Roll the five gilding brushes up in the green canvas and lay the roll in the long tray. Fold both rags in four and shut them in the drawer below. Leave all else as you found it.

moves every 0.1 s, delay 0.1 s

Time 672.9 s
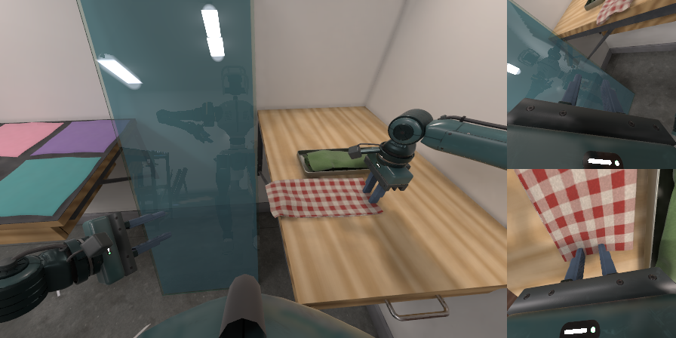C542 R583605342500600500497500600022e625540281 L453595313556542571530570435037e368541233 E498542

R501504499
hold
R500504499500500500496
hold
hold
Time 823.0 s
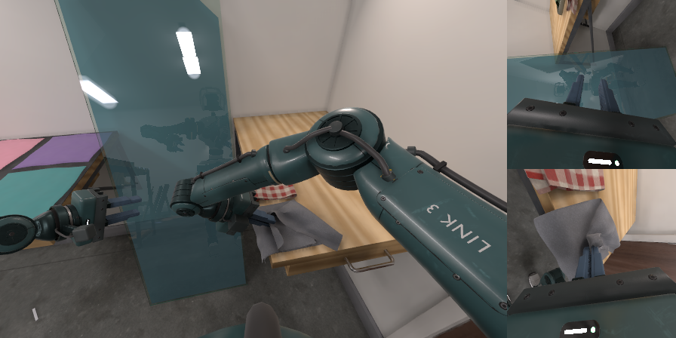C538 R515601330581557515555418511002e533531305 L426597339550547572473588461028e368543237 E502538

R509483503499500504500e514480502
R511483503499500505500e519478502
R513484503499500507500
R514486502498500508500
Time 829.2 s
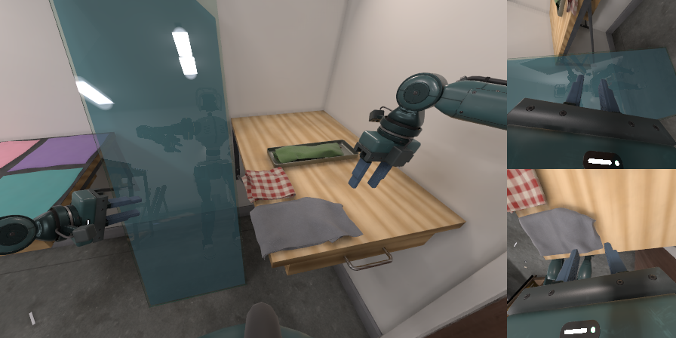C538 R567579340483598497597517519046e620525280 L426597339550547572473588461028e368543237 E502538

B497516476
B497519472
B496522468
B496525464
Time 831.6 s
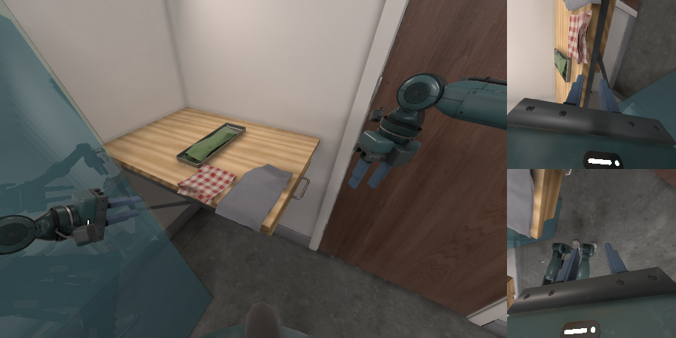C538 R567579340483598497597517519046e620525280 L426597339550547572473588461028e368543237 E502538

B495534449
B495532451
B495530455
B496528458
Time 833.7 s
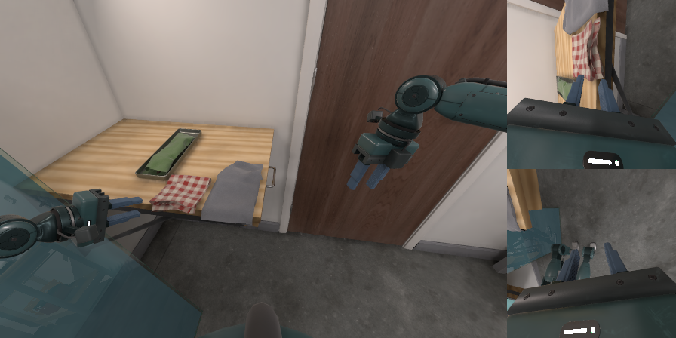C538 R566581339486599501596514524046e620525280 L428598338548549573473587459031e368542237 E502538

R489508495511492494500 L508502495496494502500
R489509495511492494500 L508501495496493502500
R488509495512491494500 L509501495496493502500
R488509495512491494500 L509501495496493502503
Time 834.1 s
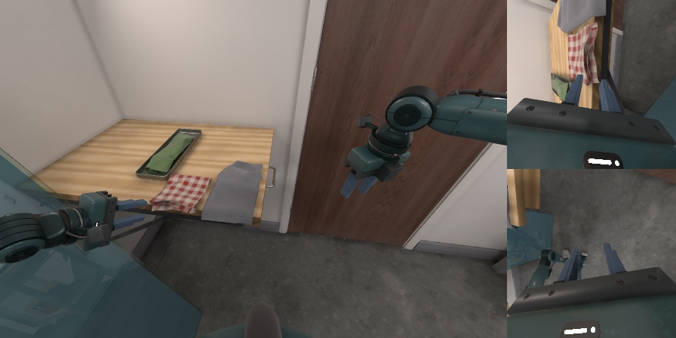C538 R561584337493598516593501536043e621525279 L431598336540555573475583451031e368543239 E502538

R487509494512491494500 L510502494496493502500
R487509494512491494500 L510502494496493502500
R486509495512491493500 L510502494495494502500
R487509495512491493500e495498506 L509502494495494502500
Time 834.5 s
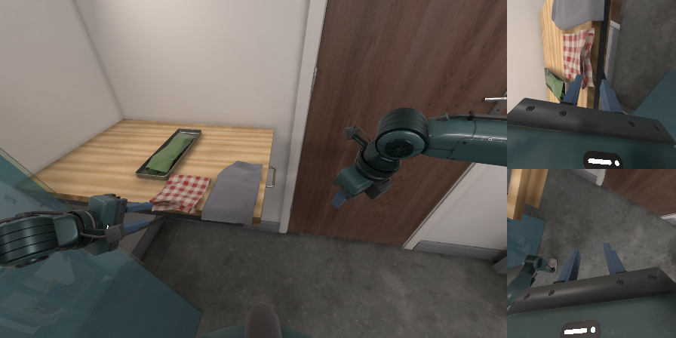C538 R556588335499594533587485547043e620525280 L435599334531560573478580444034e368542243 E502538

R486509495512491494500 L509502494495493503500
R486508494513491494497 L510502493496493503503
R487508494512491494497 L510502495499495501500
R486507494512491493500 L509503498503498499500
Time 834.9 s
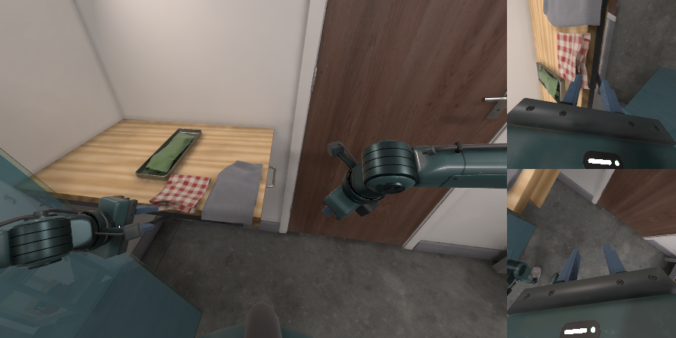C538 R550591332502587549578468553040e618526283 L439600331522566572481575437037e369541250 E502538

R486507495512491493500 L510504501505500498500
R486508494512491494500 L510505502507501497500
R486508495512490494500 L510505502507502497500
R485507494513490494500 L510505501508502497500
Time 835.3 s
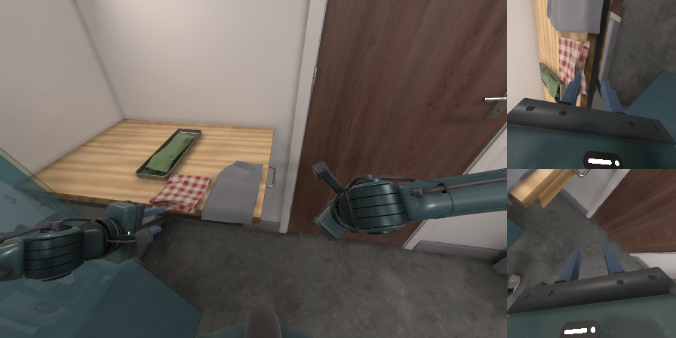C538 R544595330502577564567451556040e613529289 L443601331524559577483581444037e370542254 E502538

R484507496513491494500e481508518 L510504501508502497500
R483507499512491494500 L511504501508502497500
R482507502512491493500 L510504502507501498500
R481507502512491493500 L510504502507501498503
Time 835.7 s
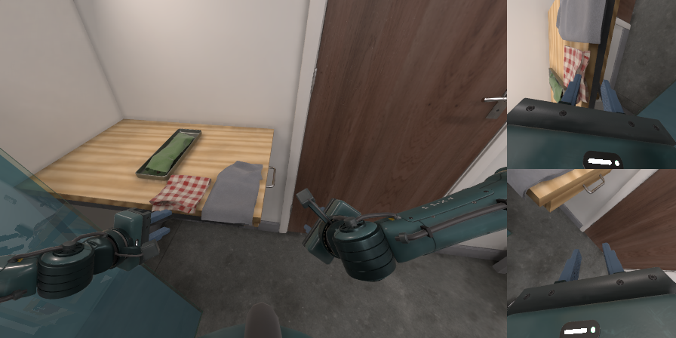C538 R537598329499564577554436554040e604533296 L448604332529549582485587453037e371544259 E502538

R481507501513491494500 L510504502508501497500
R481506501512491494500 L510504501508502497500
R481507501512491494500 L510504501508502497500
R480507501512491493500 L510504501507502497500
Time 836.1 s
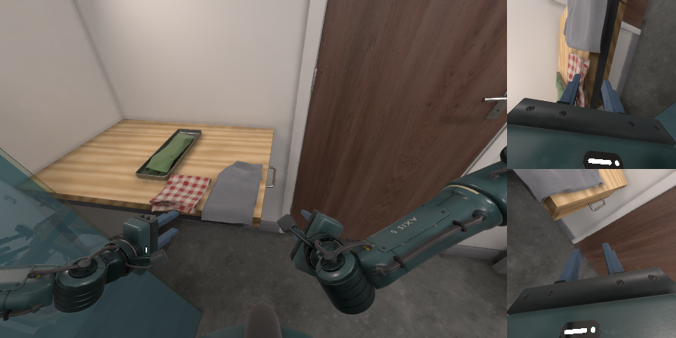C538 R530601329495551586543423548040e597538301 L452605333531540586488592462040e373547262 E502538

R480507501512491493500e484527506 L510504501507502497500
R480506501512491494503e492530502 L510504501508501497500
R481506500513491494500e492529501 L511504501508501497500
R480507499513490494500e489524501 L510504501508501497503
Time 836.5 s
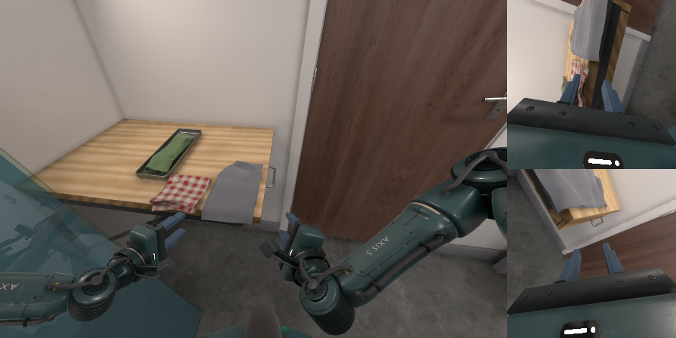C538 R522603330487536592529412538043e590547304 L456607333535529589491596473040e375551267 E502538

R480508500512491494500e490525499 L509504501507502497500
R480506500512491494500e492522498 L510504501507502497500
R480507499512491493500e492521498 L511504501508501497500
R480507499513490493500e493519497 L510504501508501497500
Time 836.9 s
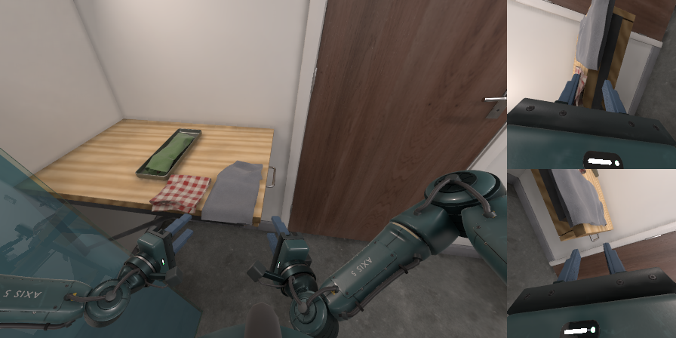C538 R514606330477521595516404525043e585558304 L460608333538517591495598483043e378556271 E502538

R480508499513490494500e494519496 L509504500508502498500
R481507499512491494500e494518496 L509504500507502498500
R483506499510492494500e495515496 L509504500506501497500
R486504500508494495500e497511497 L507502500505501498500
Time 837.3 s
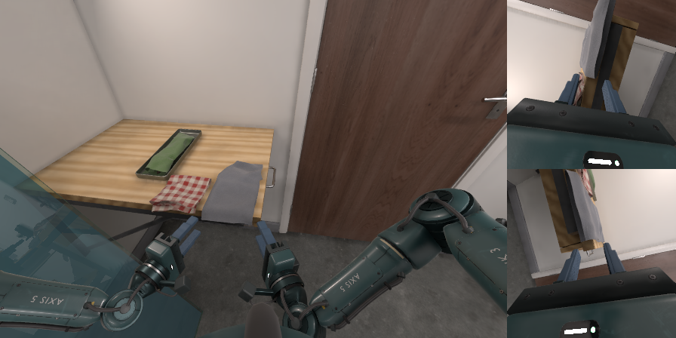C538 R505609329465506594505400508043e582566303 L464610334541506591498600495043e382562275 E502538

R492502500505496498500e498506498 L504501500503501499500
R497502499502498499500e499503499 L502501500
hold
R500500500
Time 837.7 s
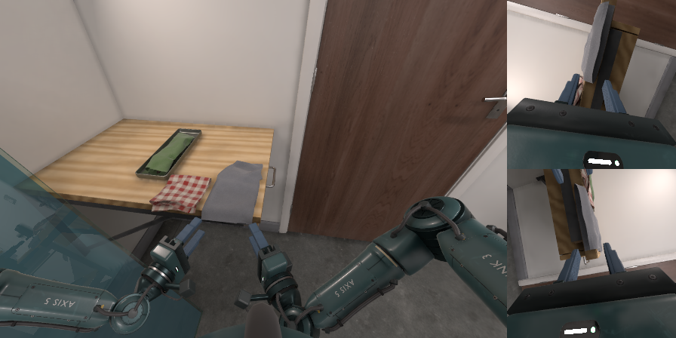C538 R501610329460500592500400500043e581569302 L466611334542500591500600500043e384565277 E502538

hold
hold
R499500502 L501500502
R498500505e503504497 L502500505
R497500508e505507495 L503500508
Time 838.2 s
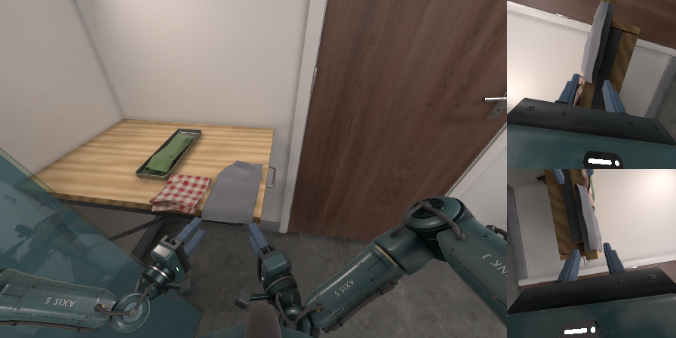C538 R501610330460500592500400500043e582569302 L466611335542500591500600500043e385565278 E502538

R496501510e504506496 L504500510500499500500
R495501511e501505497 L505500511
R495500511e501505497 L505500511
R496500511500501501500e501504498 L505501510
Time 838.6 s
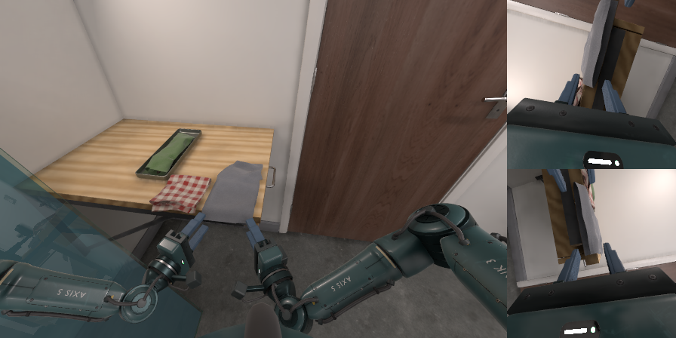C538 R499611334460500592500400500043e583572300 L468611339541500591500600500043e387565280 E502538

R496500510e500504498 L505501510
R496501508e499503499 L503500509
R497500507 L502500506
L501500503
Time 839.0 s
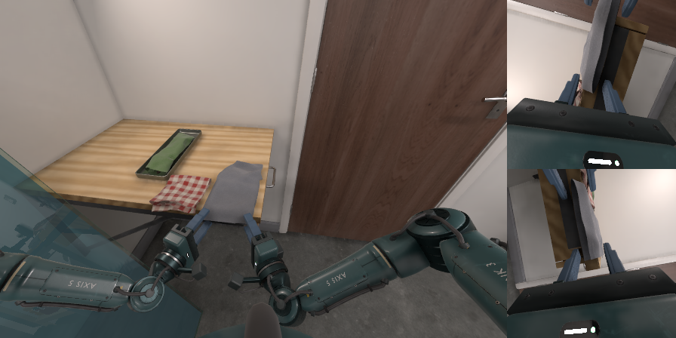C538 R498611338461500592501400500043e583573300 L470611342541500591500600500043e388566282 E502538

hold
R500499500 L500498500
R500497499 L500497499
R500496499 L500497499
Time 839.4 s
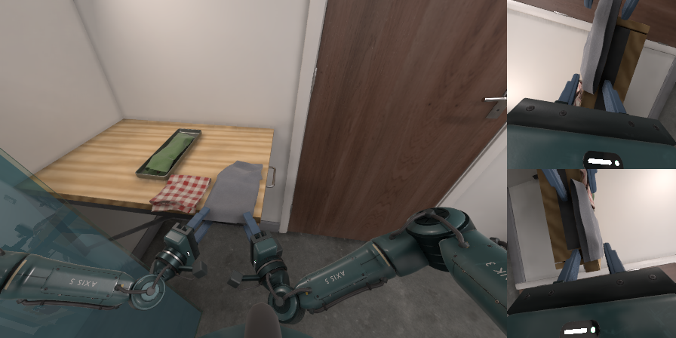C538 R497610338461500592501400500043e582573300 L470610343541500591500600500043e388565282 E502538

R500496499 L500497499
R500497499 L500497498
R499497497 L500497497
R499498497 L499497497
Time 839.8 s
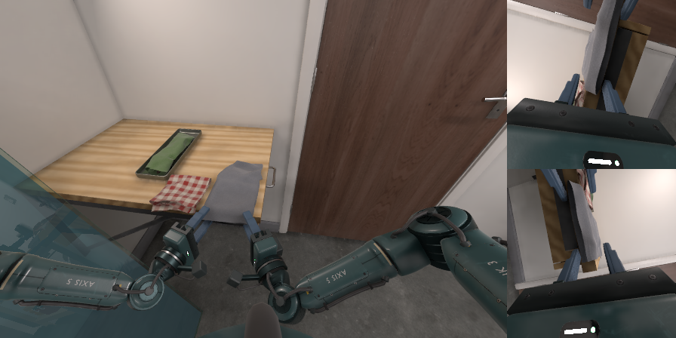C538 R497609338461500592501400500043e583572300 L470609342541500591500600500043e387565282 E502538

R499498497 L499497497
R500497497 L500497497
R500497497 L500497497
R500497497 L499497497
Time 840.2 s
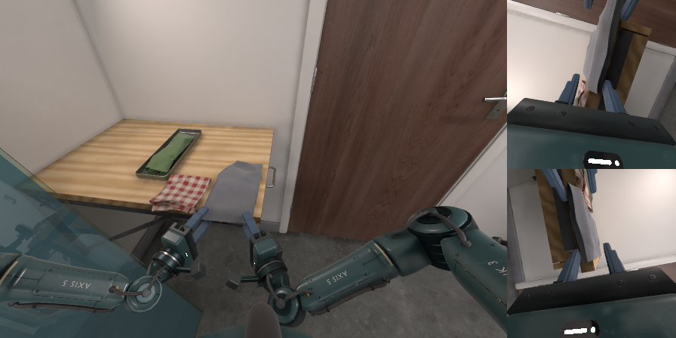C538 R497608336461500592501400500043e583572300 L470608341541500591500600500043e387564281 E502538

R499497497500500500497 L499497497501500500497
R500496498 L500496498
R500496499500500500497 L500496499500500500496
R500496500 L500496500
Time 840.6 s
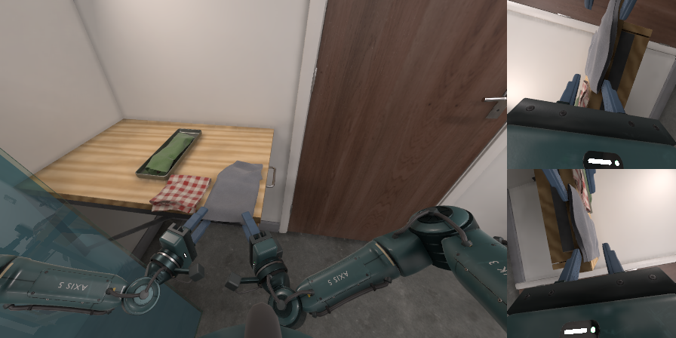C538 R497606335461500592501400500038e583572300 L469606340541500591500600500038e386564280 E502538

R500497500 L500497500
R500497501 L500497502
R501496503500500500495 L500496503500500500495
R501496504 L501496504
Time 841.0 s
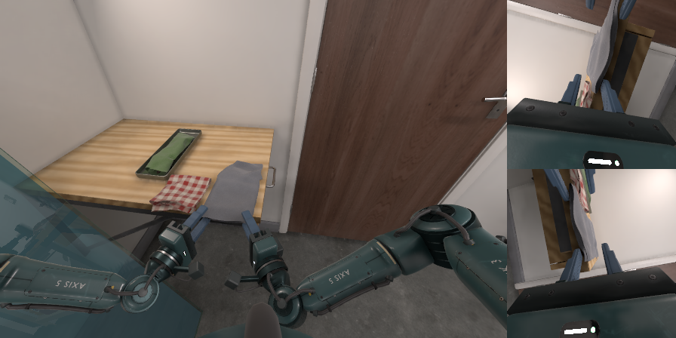C538 R497605336461500592501400500033e584571300 L469605340541500591500600500033e385563280 E502538

R501496504 L501496503
R500496503 L501496503
R500496503500500500495 L500496503500500500495
R500496503 L500496503
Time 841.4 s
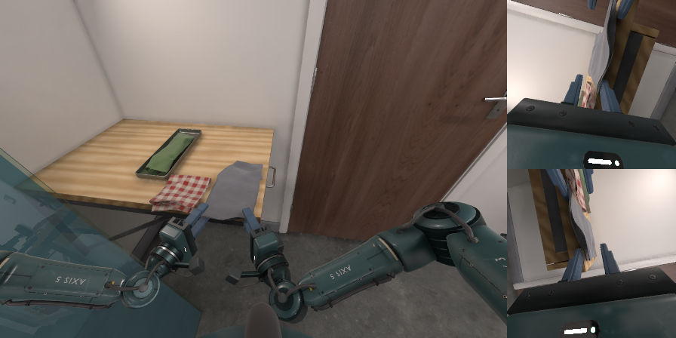C538 R497603337461500592501400500028e584570301 L470603342541500591500600500028e385562280 E502538

R500496503 L500496503
hold
hold
hold
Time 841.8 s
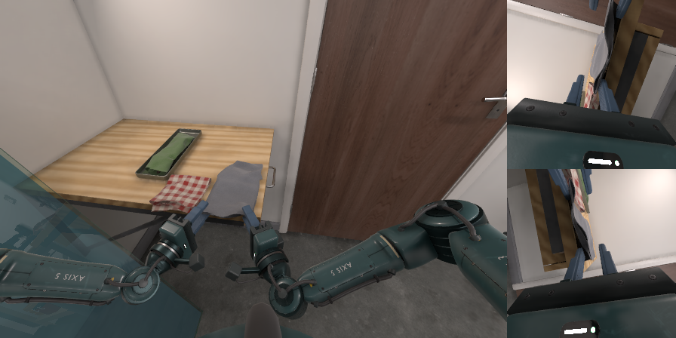C538 R497602338461500592501400500028e585569301 L470602343541500591500600500028e385562280 E502538

hold
R500502500500500500494 L500502500500500500494
R500503500 L500503500
R500503500 L501503500500500500494
R500503500500500500494 L500503500
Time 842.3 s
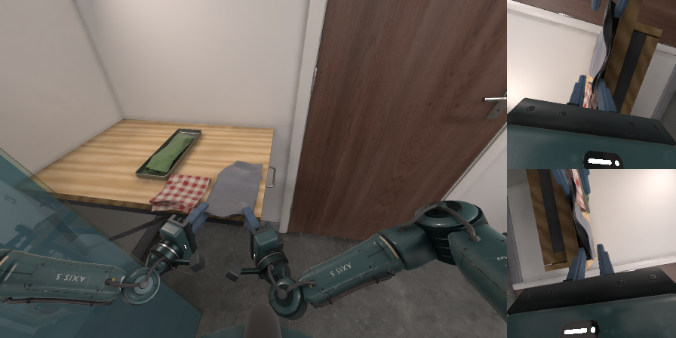C538 R497603338461500592501400500022e585569301 L470603343541500591500600500018e385562280 E502538

R500503500 L500503501500500500494
R499503501500500500494 L500503501
R499503502 L501503501500500500497
R499503503500500500497e497498502 L500503501
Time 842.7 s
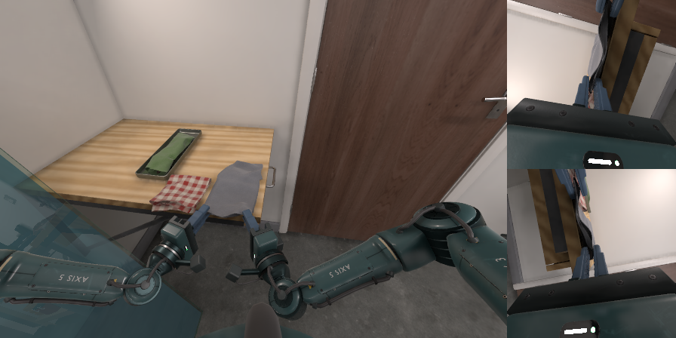C538 R497604338461500592501400500010e584570300 L470604343541500591500600500005e386563281 E502538

R499502502 L500502501500500500497
R500501501500500500497
L501501500
hold
